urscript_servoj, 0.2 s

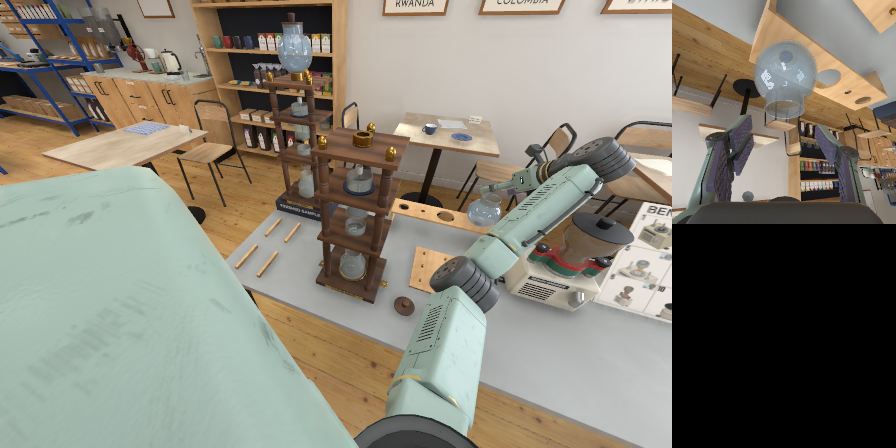R joints -15 73 28 61 9 -104 127, 969 158 240, 40 57 -71, -83 55 -3, 78. Torso joints 619. Base. Head 48 42. Camera 212 62 616, 50 55 -67, 74 -67 0
servoj([-0.2682, 1.2720, 0.4814, 1.0700, 0.1602, -1.8117, 2.2196])
rq_move(88)
set_torso([0.619])
set_base([0.000, 0.000, 0.0000])
set_head([0.8326, 0.7299])

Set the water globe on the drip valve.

servoj([-0.2681, 1.2703, 0.4959, 1.0668, 0.1637, -1.8057, 2.2385])
set_base([0.000, 0.000, 0.0001])
set_head([0.8305, 0.7302])
